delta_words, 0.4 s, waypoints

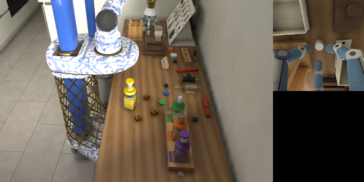R 104 875 1854, -5 100 1, 79 5 -61, 37, tips 0 -27 147, 23 13 146, -23 13 147. Base. Camera 943, 1 63 77, 100 -1 0

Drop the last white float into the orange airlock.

R right 1 down 35 near 4t500500500i501500500m500499500 B500500500
